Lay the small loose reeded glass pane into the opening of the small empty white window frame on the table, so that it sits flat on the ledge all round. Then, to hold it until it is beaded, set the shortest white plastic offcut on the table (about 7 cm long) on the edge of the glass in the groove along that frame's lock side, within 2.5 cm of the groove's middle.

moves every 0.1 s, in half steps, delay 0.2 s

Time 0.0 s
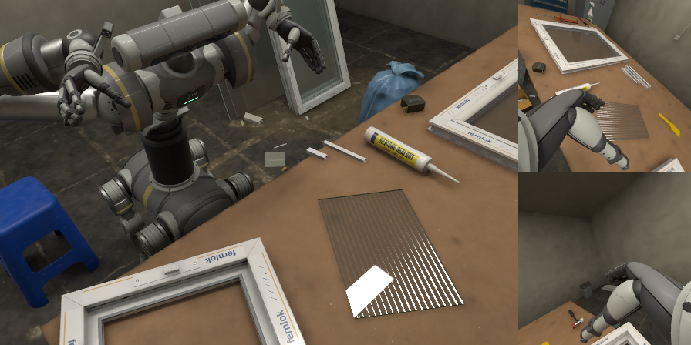C542 R425590399569541440453463420080t513490603i518589604m503590605r489590602l476588586e331605438 L517614476500552415410463478081t513510603i518411604m503411605r489410602l476412586e507577585

hold
Lt506497501i500497499m500499500
Lt531478501i501492497m500492499r500497499
Lt549452489i503479488m500481496r499489496l498496498
Lt544430472i504473481m500470487r497477487l495492494
Lt511424460i504476481m500471483r496474483l492487488
Lt490444468i502486486m500483489l492488488
Li501497496m500491492l495493493
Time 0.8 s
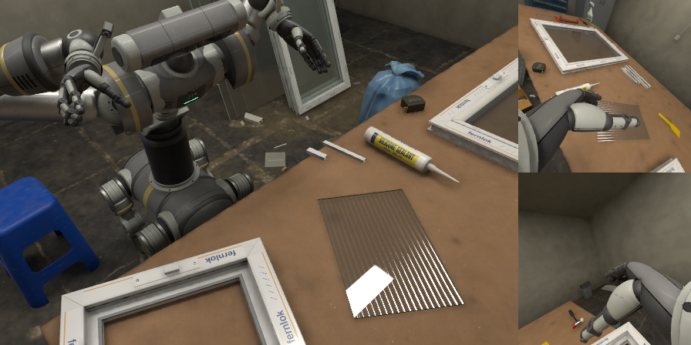C542 R425590399569541440453463420080t513490603i518589604m503590605r489590602l476588586e331605438 L517614476500552414410463478065t560470596i520393595m503392601r488399598l475410584e507577585

Lt492491494r499497497
Lt496498499i499517510m501508505r500503502l499500500
Lt501502502i498535509m501529513r502519511l500507504
Lt502503503i498545502m501544508r503538511l503523507
Lt503504503i498534494m500543499r503543502l505536502
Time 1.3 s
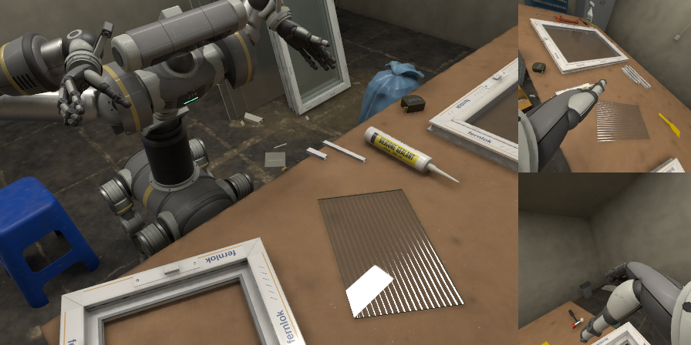C542 R425591399569541440453463420080t513490603i518589604m503590605r489590602l476588586e331605438 L517614476500552415410463478023t551416564i522385588m503375589r485381584l468401577e507577585

Lm500528494r502532496l504531497
Li500506497m500513496r501516495
Lm500505498r500508497
Ll501503498
Ll501502498
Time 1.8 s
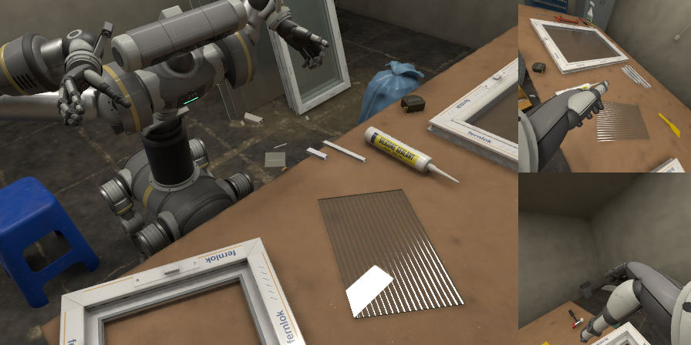C542 R425591399569541440453463420080t513490603i518589604m503590605r489590602l476588586e331605438 L517614476500552415410463478000t553419567i519432589m504427594r489430591l472439579e507577585

L503500501497498504500
L505498502494496510500l500501499
L508496503489494517500e505512513
L513494502483492524500e503516519
L515490503478490532500e507522521
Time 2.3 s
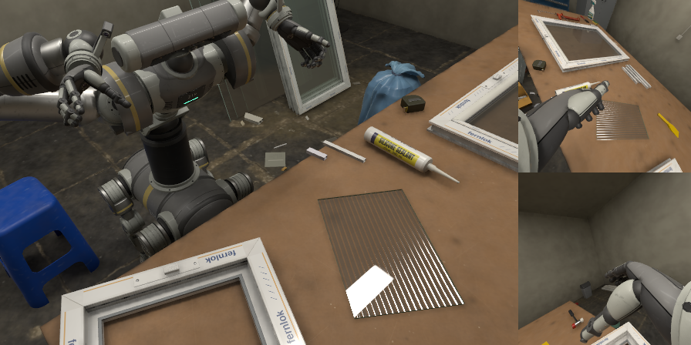C542 R425591399569541440453463420080t513490603i518589604m503590605r489590602l476588586e331605438 L518614476499550413411460477000t554420567i520433589m504429593r489434589l473442577e508578586

L520490503474488536500e511526526
L523488506470486543500e514532527
L528484506466484552500e517538527
L531482504463482558500e518544529
L536482504458482562500e521552527
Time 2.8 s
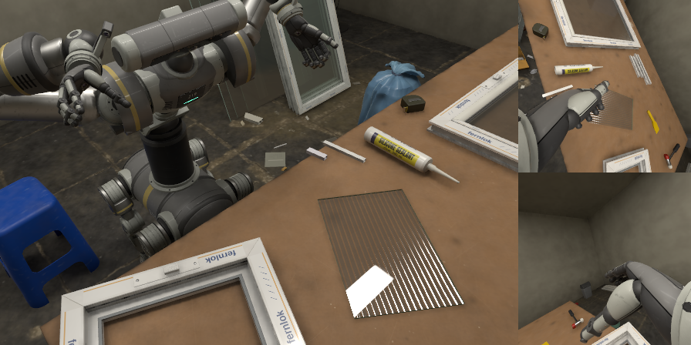C542 R425590399569541440453463420080t513490603i518589604m503590605r489590602l476588586e331605438 L522611477496529404431430481000t554420567i520433589m504429593r489434589l473442577e510584592

L543478505455482569500e524558528
L550476505451480575500e527562526
L556478507448480581500e529566521
L564482505448482586500e532570517
L570488504448482590500
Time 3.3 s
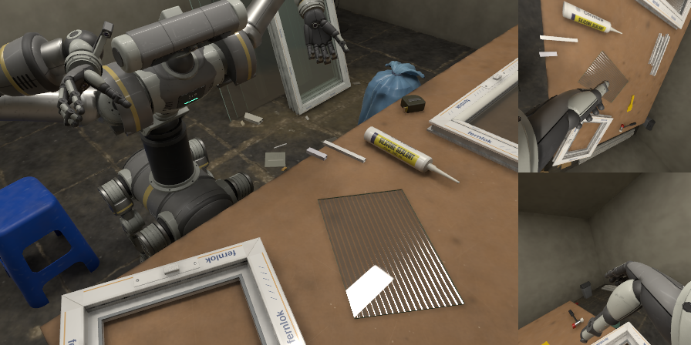C542 R425590399569541440453463420080t513490603i518589604m503590605r489590602l476588586e331605438 L533604478508489401487401510000t554420567i520433589m504429593r489434589l473442577e517598600

L578496502446482596500
L583504499446484600500
L588516492449486601500
L590532482451488605500
L588548474454488605500
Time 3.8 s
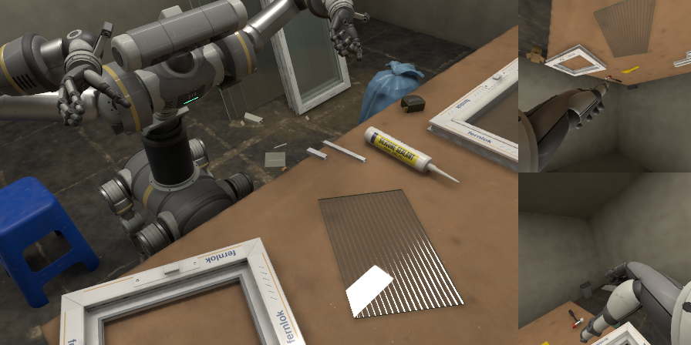C542 R425591399569541440453463420080t513490603i518589604m503590605r489590602l476588586e331605438 L554600480547466419557441558000t554420567i520433589m504429593r489434589l473442577e526619601

L583562464458490605500
L573576450463490605500
L564592437469490604500e542556438
L552604427474490602500e539542432
L535606421478488595500e536532427
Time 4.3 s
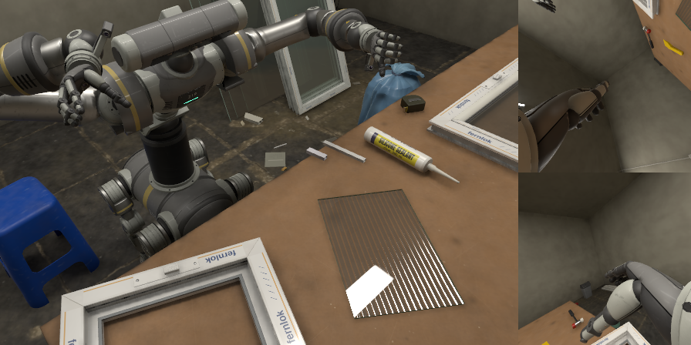C542 R425590399569541440453463420080t513490603i518589604m503590605r489590602l476588586e331605438 L578615472576500435561537571000t554420567i520433589m504429593r489434589l473442577e538638591

L520618417485486592500e533526422
L507616418491484586500e530516419
L495616421496482579500e525508415
L486614426503478571500e521498415
L480608436508476563500e517490416
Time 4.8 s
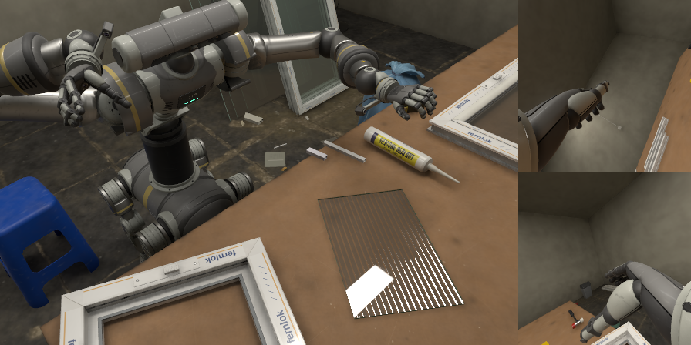C542 R425591399569541440453463420080t513490603i518589604m503590605r489590602l476588586e331605438 L587647451560552439496578563000t554420567i520433589m504429593r489434589l473442577e548646570

L479602448511472555500e512484419
L481592460512470545500e508480424
L482578473514468536500e505474427
L485568485515466528500e501470432
L495558494514466522500e497468438
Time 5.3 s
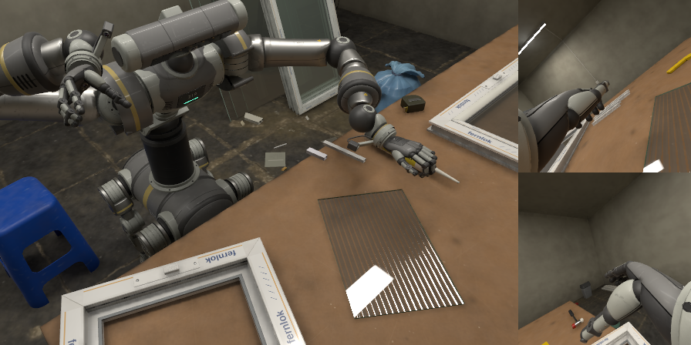C542 R425590399569541440452463420080t513490603i518589604m503590605r489590602l476588586e331605438 L582677435534582454441556558000t554420567i520433589m504429593r489434589l473442577e552644548

L501544502515466515500e494466442
L505534509514468509500e493466447
L509524513512468505500e491468453
L511514517510470502500e490470460
L511506517508474498500e490472464
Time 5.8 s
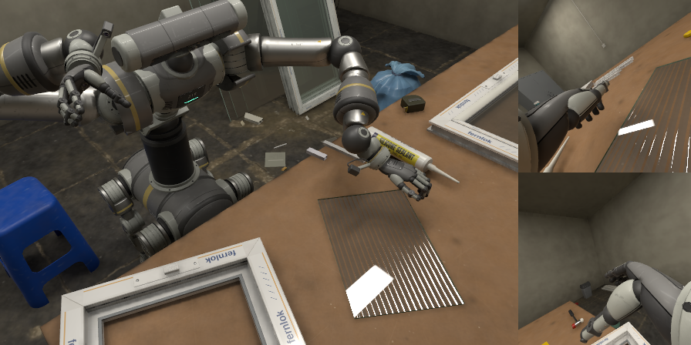C542 R425591399569541440453463420080t513490603i518589604m503590605r489590602l476588586e331605438 L580692435528593475416537541000t554420567i520433589m504429593r489434589l473442577e551635531

L513502516507476496500e490474469
L513500516506480495500e491478473
L512496514504484495500e492482480
L510494511503488496500e494486485
L505496506503492496500e496492488
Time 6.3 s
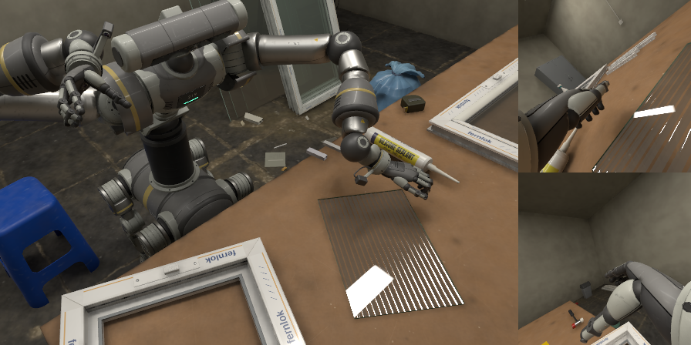C542 R425591399569541440453463420080t513490603i518589604m503590605r489590602l476588586e331605438 L584694440534593489409536522000t554420567i520433589m504429593r489434589l473442577e549628522

L502500504e499496494
L501498502500498500500
hold
hold
hold
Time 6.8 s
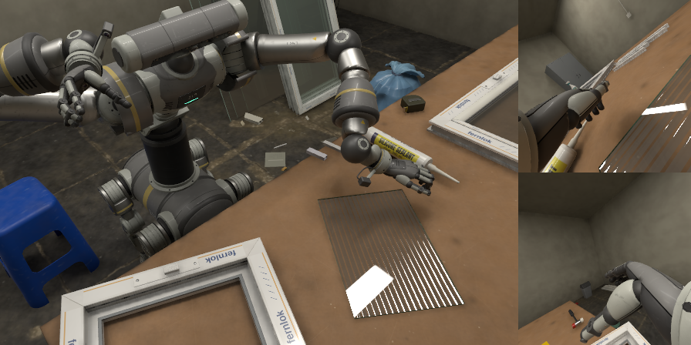C542 R425591399569541440453463420080t513490603i518589604m503590605r489590602l476588586e331605438 L585693442537593493409537516000t554420567i520433589m504429593r489434589l473442577e548626520

L503536501502498499500e502536495
L507570501502496499500e502558487
L507572501e499552485
L502550499500498500500e498540492
L497532499e499534498
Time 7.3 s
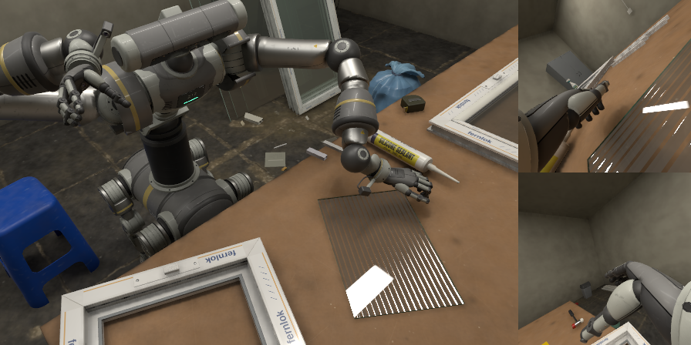C542 R425591399569541440453463420080t513490603i518589604m503590605r489590602l476588586e331605438 L586703442537593495408537514000t554420567i520433589m504429593r489434589l473442577e548632518

L496530502e500530500
L493526499
L485520501
L470520507501498502500m500502502
L455518512502496504500m501505502
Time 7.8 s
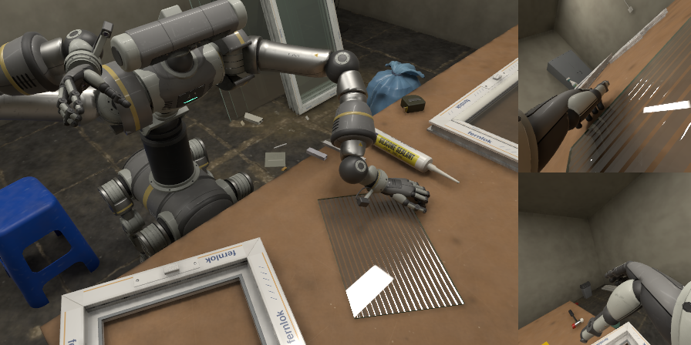C542 R425590399569541440452463420080t513490603i518589604m503590605r489590602l476588586e331605438 L585709442538592495409539513000t554420567i520433588m504426592r489433589l473442577e548640517

L439518518500494504500r501503500
L429518524500492504500m500508501e500502496
L423518525503490505500i499506499m500510501
L423518525503490505500i499507498m499511500r500503500
L423518525501490506500i499508498m499513500r500503500
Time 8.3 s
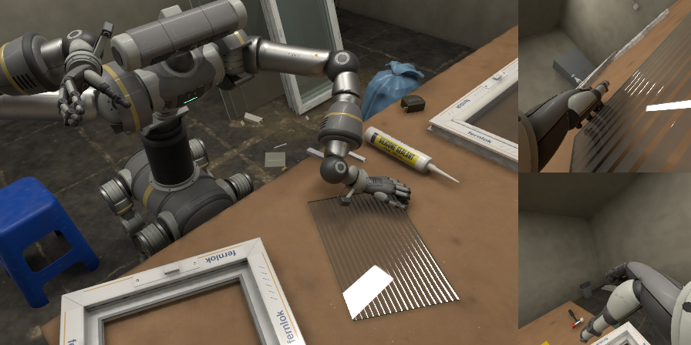C542 R425591399569541440453463420080t513490603i518589604m503590605r489590602l476588586e331605438 L572709445540592496409540508000t554420567i520427589m505422593r489433589l473442577e548640517

L422518523501488506500i499509498m499514500e493512481
L420518519503488505500i500510498m500515500e489506470
L421520517503490505500i500510498m500515499r499503500e487506466
L427520516501492506500m500516499r499502500e487512471
L437518513501494506500i500509498m500516499
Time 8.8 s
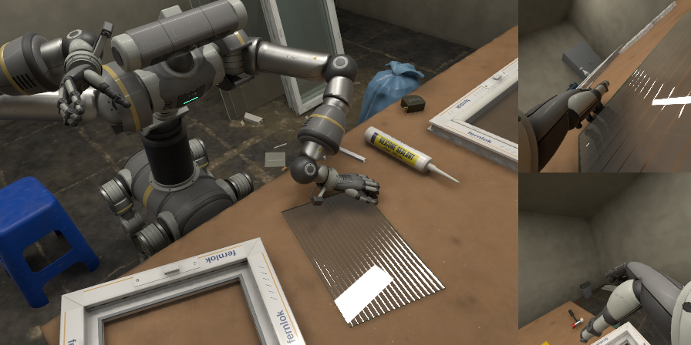C542 R425591399569541440453463420080t513490603i518589604m503590605r489590602l476588586e331605438 L554709451540592501408540498000t554420567i519430588m504424593r489435589l473442577e546641513

L458510511503496505500m500515500
L481498507
L497476490500506504500i500505499r500499500
L507456469499514503500r500498500
L514450450498522501500i500497501m499497501e497458499
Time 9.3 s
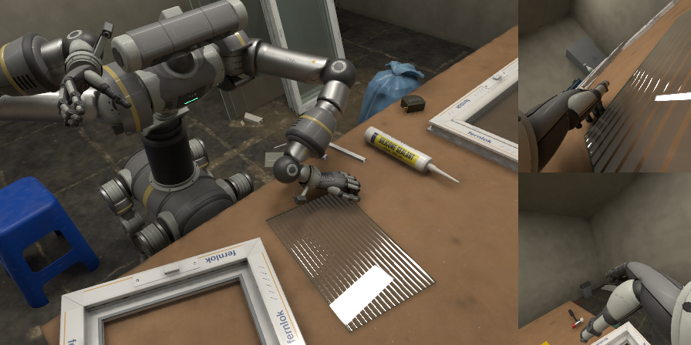C542 R425591399569541440453463420080t513490603i518589604m503590605r489590602l476588586e331605438 L544708453538592503408538495000t554420567i519437587m504437592r488436589l473442577e545642508

L517464437500528500500i500494502m500493501e495462494
L520480426500534500500m500492501e496486493
L523494418500536500500m500492500e496500493
L523500418500538500500e494500489
L523498418500538500500i500499500e494498488
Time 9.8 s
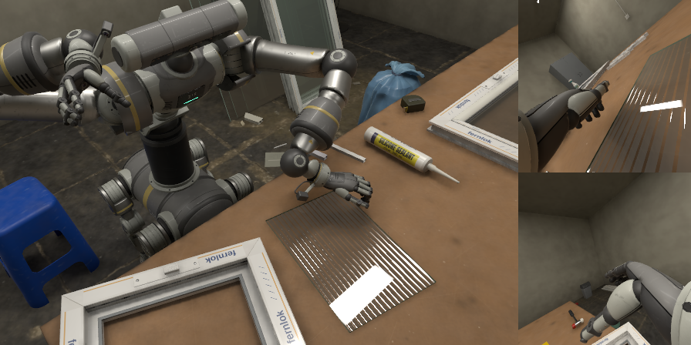C542 R425590399569541440453463420080t513490603i518589604m503590605r489590602l476588586e331605438 L548699436537593493409538517000t554420567i519434588m504434593r488435589l473442577e544634508

L523500418500538500500e493500486
L522502416497538499500e492502484
L523502418497538499500e491504482
L523500418500538500500e487508480
L523502418500536500500e484512474
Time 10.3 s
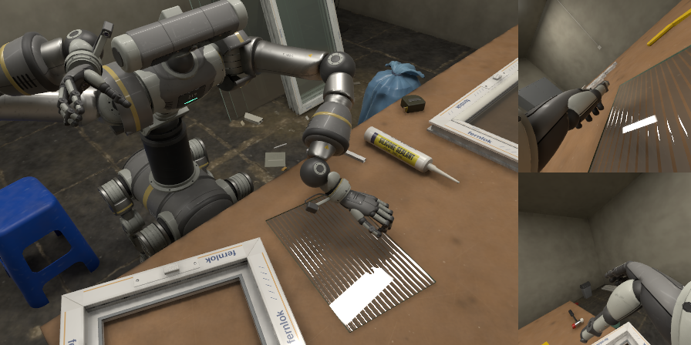C542 R425590399569541440453463420080t513490603i518589604m503590605r489590602l476588586e331605438 L554698413533592481421539548000t554420567i519432588m504430593r488435589l473442577e542634504

L522506421498534501500e479516468
L521512424498530501500e473522462
L521514424500528500500e467526454
L519518425500526500500e458532445
L518516430498524501500e452538446
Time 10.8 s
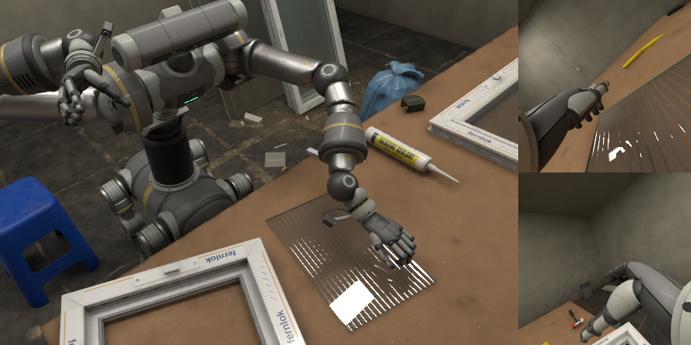C542 R425590399569541440452463420080t513490603i518589604m503590605r489590602l476588586e331605438 L560699391526592471440538570000t554420567i519432588m504430593r488434589l473442577e537638496

L512506458497514499500
L504500487
hold
hold
hold
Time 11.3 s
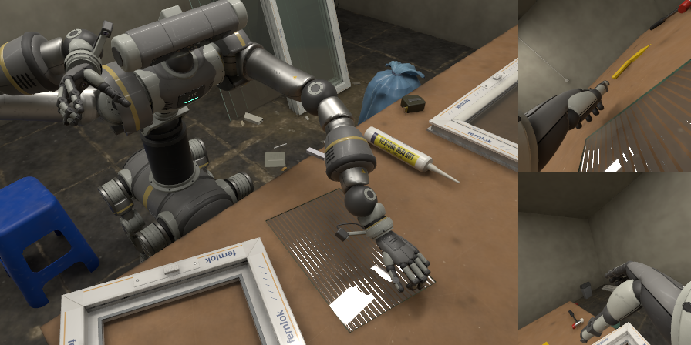C542 R425590399569541440452463420080t513490603i518589604m503590605r489590602l476588586e331605438 L564701380522592468450539577000t554420567i519432588m504430593r488434589l473442577e528644485

hold
L509518486497500499500
L518536475496502497500
L513544477496502497500
L507534487496500497500
